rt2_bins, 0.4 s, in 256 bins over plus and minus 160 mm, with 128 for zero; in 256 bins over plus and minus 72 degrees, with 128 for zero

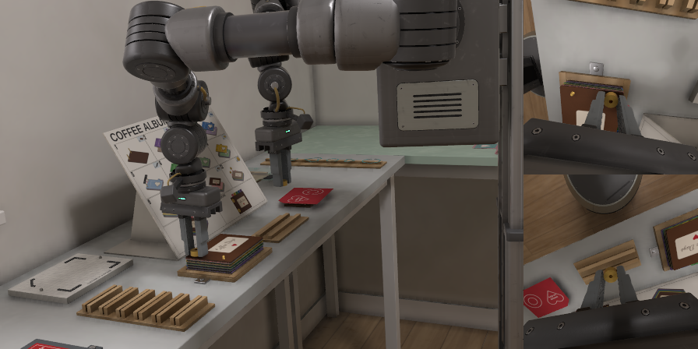R 375 -198 123, 0 0 -100, 37 93 0, 21. L 500 38 51, 0 0 -100, 95 -32 0, 21. Base. Camera 42 1255 499, 24 -94 -24, -97 -23 -8

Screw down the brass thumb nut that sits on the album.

0 128 128 128 128 128 128 213 128 128 128 128 128 46 215 128 128 128
